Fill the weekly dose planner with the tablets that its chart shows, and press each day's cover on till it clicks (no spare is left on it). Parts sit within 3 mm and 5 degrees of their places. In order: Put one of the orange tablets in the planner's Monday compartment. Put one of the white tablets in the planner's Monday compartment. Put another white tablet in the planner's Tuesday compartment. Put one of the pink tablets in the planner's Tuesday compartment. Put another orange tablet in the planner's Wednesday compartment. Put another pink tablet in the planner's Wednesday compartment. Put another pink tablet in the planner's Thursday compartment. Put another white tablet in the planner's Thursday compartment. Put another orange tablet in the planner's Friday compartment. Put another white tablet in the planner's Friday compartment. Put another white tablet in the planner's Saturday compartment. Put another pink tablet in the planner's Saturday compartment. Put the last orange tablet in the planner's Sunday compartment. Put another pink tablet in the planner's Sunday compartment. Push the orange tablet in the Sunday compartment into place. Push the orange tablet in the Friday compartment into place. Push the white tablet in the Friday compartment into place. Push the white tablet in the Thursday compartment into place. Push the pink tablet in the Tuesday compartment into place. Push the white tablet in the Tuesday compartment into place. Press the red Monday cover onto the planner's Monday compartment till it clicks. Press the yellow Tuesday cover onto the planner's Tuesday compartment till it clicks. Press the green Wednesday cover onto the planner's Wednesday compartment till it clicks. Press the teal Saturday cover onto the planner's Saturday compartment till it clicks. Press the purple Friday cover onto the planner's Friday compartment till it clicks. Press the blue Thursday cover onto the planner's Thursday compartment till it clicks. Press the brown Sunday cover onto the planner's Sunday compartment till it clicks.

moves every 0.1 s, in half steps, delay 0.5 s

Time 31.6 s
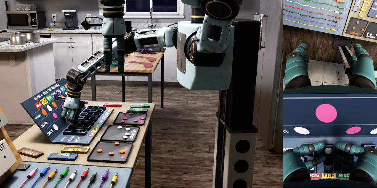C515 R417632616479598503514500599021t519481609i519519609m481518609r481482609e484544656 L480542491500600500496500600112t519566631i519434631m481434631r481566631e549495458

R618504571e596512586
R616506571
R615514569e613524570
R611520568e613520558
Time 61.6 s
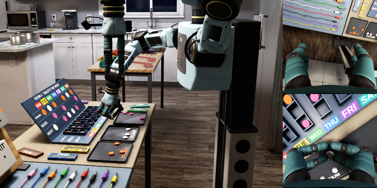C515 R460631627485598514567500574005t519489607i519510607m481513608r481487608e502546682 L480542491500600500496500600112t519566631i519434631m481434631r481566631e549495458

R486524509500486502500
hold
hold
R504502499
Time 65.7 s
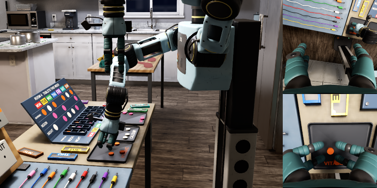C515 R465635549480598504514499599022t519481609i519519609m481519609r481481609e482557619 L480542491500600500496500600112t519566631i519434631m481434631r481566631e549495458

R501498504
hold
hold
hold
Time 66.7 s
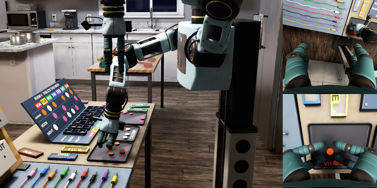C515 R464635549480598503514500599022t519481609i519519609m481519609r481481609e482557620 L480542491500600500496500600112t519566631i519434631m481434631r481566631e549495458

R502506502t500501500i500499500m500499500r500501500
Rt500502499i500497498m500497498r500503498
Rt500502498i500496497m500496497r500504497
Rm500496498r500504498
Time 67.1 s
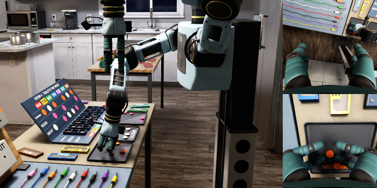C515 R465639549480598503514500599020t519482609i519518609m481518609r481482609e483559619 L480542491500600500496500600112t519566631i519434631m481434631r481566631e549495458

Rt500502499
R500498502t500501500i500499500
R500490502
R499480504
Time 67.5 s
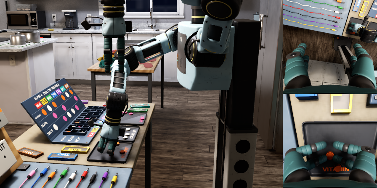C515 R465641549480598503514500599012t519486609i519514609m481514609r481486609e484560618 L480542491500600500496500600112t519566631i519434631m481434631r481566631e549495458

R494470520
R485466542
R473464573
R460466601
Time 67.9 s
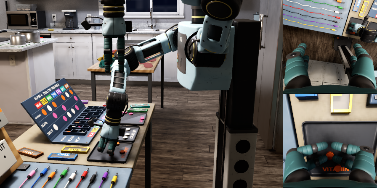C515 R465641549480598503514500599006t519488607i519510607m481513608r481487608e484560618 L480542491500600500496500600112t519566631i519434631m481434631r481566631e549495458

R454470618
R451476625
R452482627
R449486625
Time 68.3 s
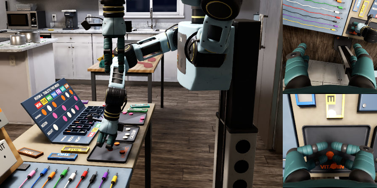C515 R463637552480598503514500599005t519488607i519510607m481513608r481487608e482557622 L480542491500600500496500600112t519566631i519434631m481434631r481566631e549495458

R452490627
R449492625e527474586
R450494627
R449496625
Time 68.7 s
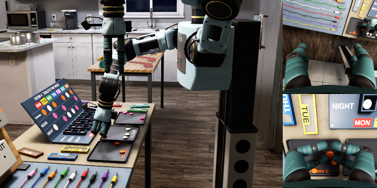C515 R455631573479598503514500599005t519488607i519510607m481513608r481487608e481552640 L480542491500600500496500600112t519566631i519434631m481434631r481566631e549495458

R452498627
R452498627
R450500627
R449502625
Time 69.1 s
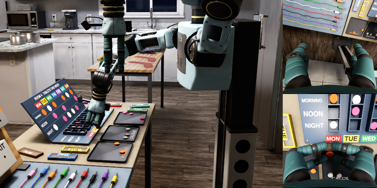C515 R447629592480598503514500599005t519488607i519510607m481513608r481487608e485548657 L480542491500600500496500600112t519566631i519434631m481434631r481566631e549496458

R449506625
R451508625
R451512625
R452514621
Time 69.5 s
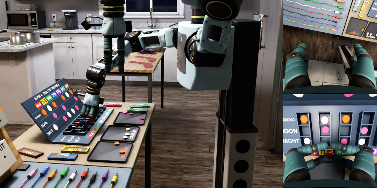C515 R437629617480598503514500599005t519488607i519510607m481513608r481487608e491545670 L480542491500600500496500600112t519566631i519434631m481434631r481566631e549495458

R459514603
R470516578
R483518547
R494518520
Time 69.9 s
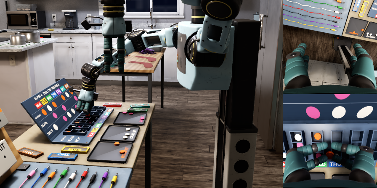C515 R428630639480598503514500599005t519488607i519510607m481513608r481487608e497545677 L480542492500600500496500600112t519566631i519434631m481434631r481566631e549495458

R501512504
hold
hold
hold
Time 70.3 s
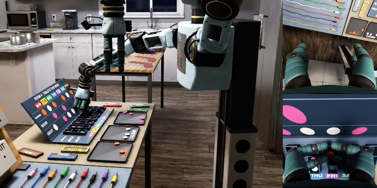C515 R421633656480598503514500599005t519488607i519510607m481513608r481487608e498547678 L480542492500600500496500600112t519566631i519434631m481434631r481566631e549495458

hold
hold
R502498498
hold
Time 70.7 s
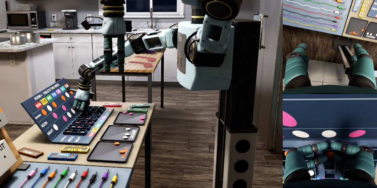C515 R421635658480598503514500599005t519488607i519510607m481513608r481487608e498549677 L480542492500600500496500600112t519566631i519434631m481434631r481566631e549495458

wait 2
R502500500t500501500i500499500m500496498r500504498
R504502499t500501499i500498499m500495497r500505497
Rt500500499i500499500m500496498r500504498
Rt500498501i500503501m500499499r500501499
R502500500t500496502i500506502m500501500r500499500
R502498500t500495502i500507502m500503500r500497500
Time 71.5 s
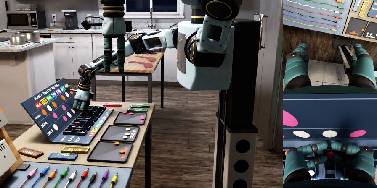C515 R421635657480598503514500599005t519488607i519510607m481513608r481487608e498548677 L480542492500600500496500600112t519566631i519434631m481434631r481566631e549495458

R502488500m500503501r500497501e496490499
R504478499t500495501i500506501m500505501r500495501
R516474488
R535476474m500503500
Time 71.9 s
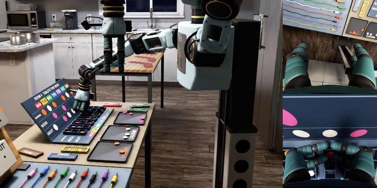C515 R421636657480598503514500599006t519488607i519510607m481513608r481487608e498549677 L480542492500600500496500600112t519566631i519434631m481434631r481566631e549495458

R560478456i500501500
R582480442
R594484433
R599490428
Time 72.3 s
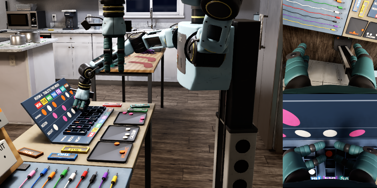C515 R421634657479598503514500599019t519482609i519517609m481517609r481483609e498547678 L480542492500600500496500600112t519566631i519434631m481434631r481566631e549495458

R599494428
R599496428
R597500428
R599502428
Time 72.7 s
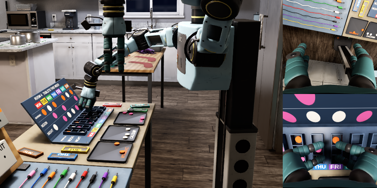C515 R431630649479598503514500599022t519481609i519519609m481519609r481481609e502544682 L480542492500600500496500600112t519566631i519434631m481434631r481566631e549495458

R599506426e493504495
R599508428
R597514428
R594520431
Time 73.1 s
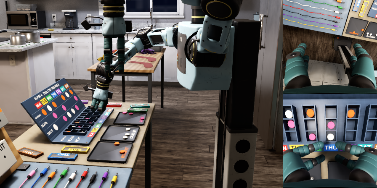C515 R448629637479598504514500599022t519481609i519519609m481519609r481481609e507543686 L480542492500600500496500600112t519566631i519434631m481434631r481566631e549495458

R578524442
R560522456
R536516476
hold
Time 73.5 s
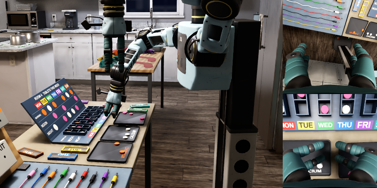C515 R463630625479598504514500599022t519481609i519519609m481519609r481481609e506545685 L480542492500600500496500600112t519566631i519434631m481434631r481566631e549495458

hold
hold
hold
hold
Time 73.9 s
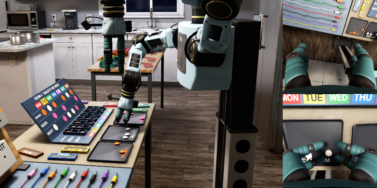C515 R477634614479598504514499599022t519481609i519519609m481519609r481481609e502549681 L480542491500600500496500600112t519566631i519434631m481434631r481566631e548495458

hold
R500500502
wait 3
R502512500
R500524500
R500530500
R500528502t500505500i500495500m500495500r500505500
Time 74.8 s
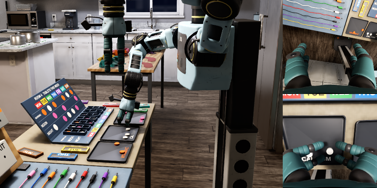C515 R478635613480598503514500599022t519481609i519519609m481519609r481481609e502550681 L480542491500600500496500600112t519566631i519434631m481434631r481566631e549495458

R502520502
R504514501t500505500i500495500m500495500r500505500
Rt500501500i500499500m500499500r500501500
R502502500t500502498i500497498m500497498r500503498
Rt500502498i500496498m500496498r500504498
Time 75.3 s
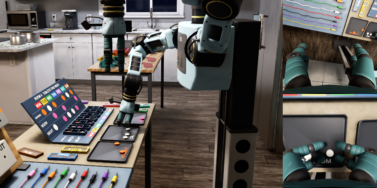C515 R478637613480598503514500599022t519481609i519519609m481519609r481481609e501552680 L480542491500600500496500600112t519566631i519434631m481434631r481566631e549495458

Rt500503499m500496498r500504498
hold
R500498502
R500490502
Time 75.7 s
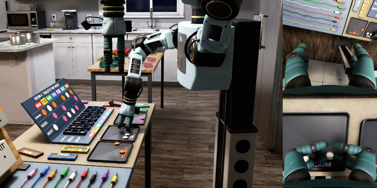C515 R478641613480598503514500599012t519486609i519514609m481514609r481486609e501553679 L480542491500600500496500600112t519566631i519434631m481434631r481566631e549495458

R498478502
R492468510
R480462523
R458460544e523464530
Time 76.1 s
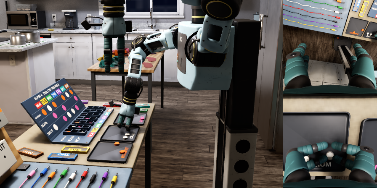C515 R478641613480598503514500599006t519489608i519511607m481514608r481487608e501553679 L480542491500600500496500600112t519566631i519434631m481434631r481566631e548495458

R440460562e528456533
R426466575e531462532
R419474581
R418482583
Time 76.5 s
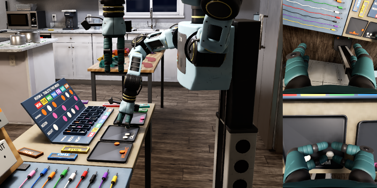C515 R478638614480598503514500599005t519489608i519510607m481513608r481487609e502552680 L480542491500600500496500600112t519566631i519434631m481434631r481566631e549495458

R418490583
R418496583
R420502583
R420508583
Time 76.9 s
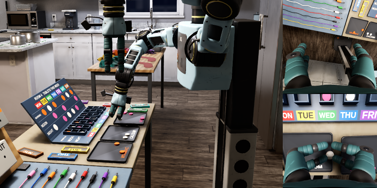C515 R467631625480598503514500599005t519489608i519510607m481513608r481487609e506545685 L480542491500600500496500600112t519566631i519434631m481434631r481566631e549495458

R423516580
R435520567
R451522549
R473522528
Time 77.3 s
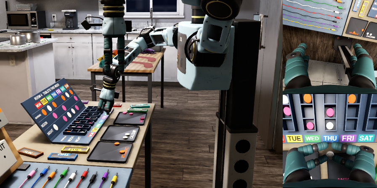C515 R452629639480598503514500599005t519489608i519510607m481513608r481487609e510543688 L480542492500600500496500600112t519566631i519434631m481434631r481566631e549495458

R490520512
R498514502
R502506500
hold
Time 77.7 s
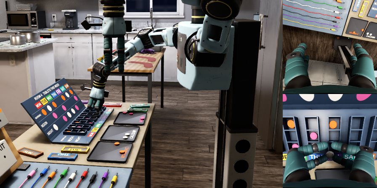C515 R440631652480598503514500599005t519489608i519510607m481513608r481487609e509543687 L480542492500600500496500600112t519566631i519434631m481434631r481566631e549495458

hold
hold
hold
hold
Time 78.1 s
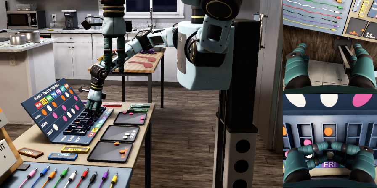C515 R436635655480598503514500599005t519489608i519510607m481513608r481487609e507545686 L480542492500600500496500600112t519566631i519434631m481434631r481566631e549495458

R503498497
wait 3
R502500502
R502502502
Rt500499500i500501500m500498499r500502499
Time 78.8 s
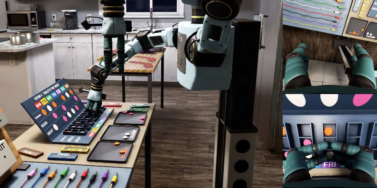C515 R437635655480598503514500599005t519489608i519510607m481513608r481487609e507545686 L480542492500600500496500600112t519566631i519434631m481434631r481566631e549495458

Rt500497501i500503501m500499500r500500499
Rt500496501i500504502m500501501r500499501
R502496500t500496501i500505502m500503501r500497501
R502488500
R503478497t500496500i500505500m500505500r500495500
R513474483500498500500i500504500
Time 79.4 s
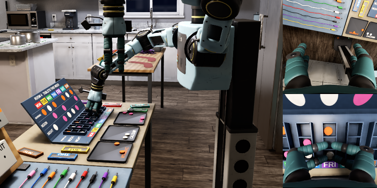C515 R437636655480598503514500599006t519489608i519511607m481513608r481487609e507545686 L480542492500600500496500600112t519566631i519434631m481434631r481566631e549495458

R525476466500494500500
R543480442500490500500t500499500e503488503
R556482420500486500500e500488502
R568484406500484500500
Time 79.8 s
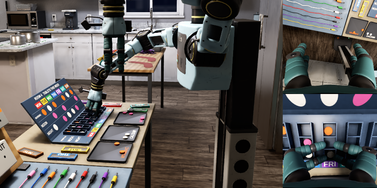C515 R437635655480598503514500599015t519484609i519516609m481516609r481485609e507545686 L480542492500600500496500600112t519566631i519434631m481434631r481566631e549495458

R571488401500484498500
R573492400500484498500
R571496403500484498500
R571500403498484498500
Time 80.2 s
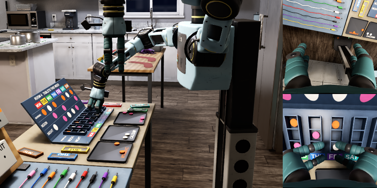C515 R442631648479598503510500599021t519481609i519519609m481519609r481481609e509543687 L480542492500600500496500600112t519566631i519434631m481434631r481566631e549495458

R571502403498482498500
R573506402498482500500e459512460
R573508402500482500500
R571514403500484500500
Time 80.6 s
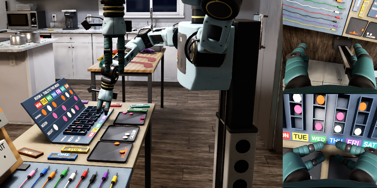C515 R453629631479598501501499600022t519481609i519519609m481519609r481481609e507543686 L480542492500600500496500600112t519566631i519434631m481434631r481566631e549495458

R568518408500484498500
R559522422498486498500
R543522444498490500500
R526516468
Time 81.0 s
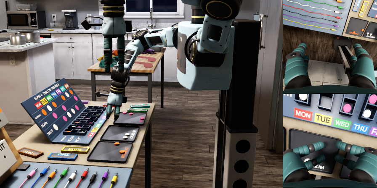C515 R465630614479598498490499600022t519481609i519519609m481519609r481481609e502545682 L480542492500600500496500600112t519566631i519434631m481434631r481566631e549495458

R514508487
hold
hold
R500500502
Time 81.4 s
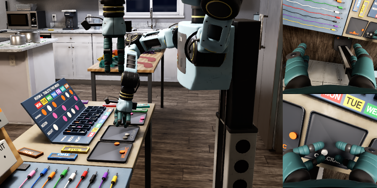C515 R476633598480598497481499598022t519481609i519519609m481519609r481481609e493550672 L480542491500600500496500600112t519566631i519434631m481434631r481566631e549495458

R500502502
R498512502
R497524503
R498530502
R500528502t500505500i500495500m500495500r500505500
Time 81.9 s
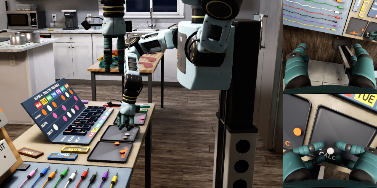C515 R478634595479598496480500598022t519481609i519519609m481519609r481481609e492552668 L480542491500600500496500600112t519566631i519434631m481434631r481566631e549495458

R500520502
R500512500t500505500i500495500m500495500r500505500
Rt500501500i500499500m500499500r500501500
R502502502t500502499i500497498m500497498r500503498
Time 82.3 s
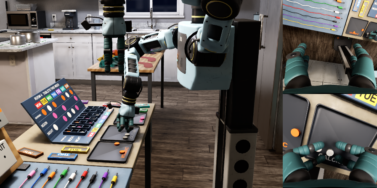C515 R478637595480598496480500598022t519481609i519519609m481519609r481481609e492553668 L480542491500600500496500600112t519566631i519434631m481434631r481566631e549495458

Ri500496498m500496498r500504498
Rt500502499i500496498m500496498r500504498
hold
R502498502
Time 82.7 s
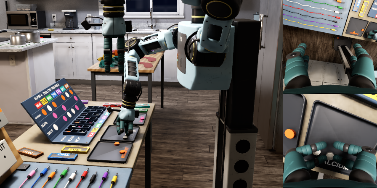C515 R478641595480598496480500598012t519486609i519514609m481514609r481486609e492555667 L480542491500600500496500600112t519566631i519434631m481434631r481566631e549495458

R502490502
R501480504
R489470517500502500500
R477464534500504500500
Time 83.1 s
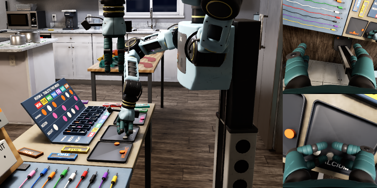C515 R478641596480598496480500598007t519488608i519511607m481513608r481487608e492555667 L480542491500600500496500600112t519566631i519434631m481434631r481566631e549495458

R454462563500508500500e525458548
R439464587500512500500
R426468602500514500500
R423474609500516500500
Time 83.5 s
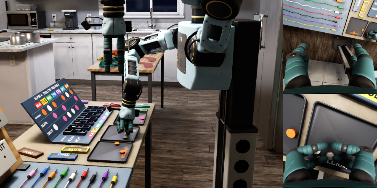C515 R478639596480598496480500598006t519488608i519510607m481513608r481487608e492554668 L480542491500600500496500600112t519566631i519434631m481434631r481566631e549495458

R422482611500514500500
R422486611500514500500
R422492611502514500500
R419494609502516502500
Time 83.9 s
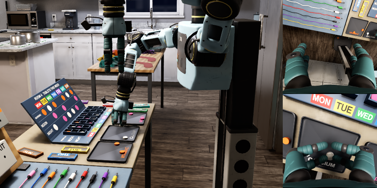C515 R471633605480598497484500599006t519488608i519510607m481513608r481487608e496548675 L480542491500600500496500600112t519566631i519434631m481434631r481566631e549495458

R419498609502516502500
R421500609500514502500
R422502611500514502500e498498498
R422506611500514502500e486498491
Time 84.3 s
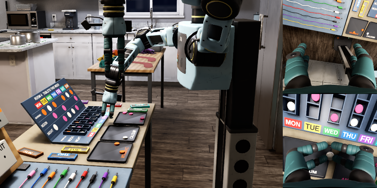C515 R456629626480598498493501600006t519488608i519510607m481513608r481487608e505544684 L480542492500600500496500600112t519566631i519434631m481434631r481566631e549495458

R422510611502514502500
R425514606502514502500
R435516590502512502500
R453520567500510502500
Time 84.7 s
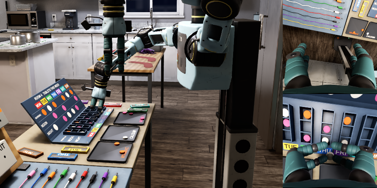C515 R441629646480598500502500600006t519488608i519510607m481513608r481487608e508543687 L480542492500600500496500600112t519566631i519434631m481434631r481566631e549495458

R474520538
R489520515
R498514502
hold
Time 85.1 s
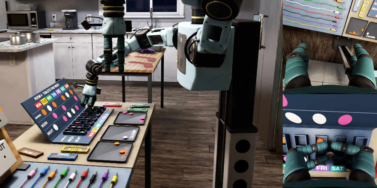C515 R428631665480598502511500599006t519489608i519510607m481513608r481487608e505543685 L480542492500600500496500600112t519566631i519434631m481434631r481566631e549496458

R502502500502500500500
hold
hold
hold
